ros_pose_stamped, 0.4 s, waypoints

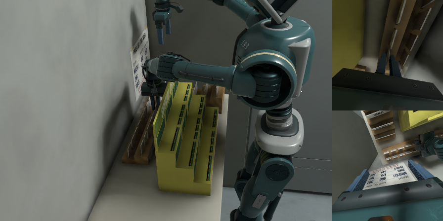R 499 -261 348, -1 0 -100, 0 100 0, 110. L 500 -68 84, 0 0 -100, 99 10 0, 11. Base. Camera 68 1135 922, 25 -79 -56, -96 -27 -6
right_pose: {position: {x: 0.4993, y: -0.2614, z: 0.3476}, orientation: {x: 0.000, y: -1.000, z: -0.001, w: 0.003}}
right_gripper: {position: 0.1100}
left_pose: {position: {x: 0.5004, y: -0.0675, z: 0.0839}, orientation: {x: 0.670, y: 0.742, z: 0.001, w: 0.001}}
left_gripper: {position: 0.0114}
base: {forward: 0.0000, left: 0.0000, turn_left: 0.000}

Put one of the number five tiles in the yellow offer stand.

right_pose: {position: {x: 0.4991, y: -0.2612, z: 0.3472}, orientation: {x: 0.000, y: -1.000, z: -0.001, w: 0.004}}
left_pose: {position: {x: 0.5004, y: -0.0678, z: 0.0847}, orientation: {x: 0.671, y: 0.742, z: 0.001, w: 0.001}}
left_gripper: {position: 0.0003}
base: {forward: -0.0002, left: -0.0002, turn_left: 0.000}
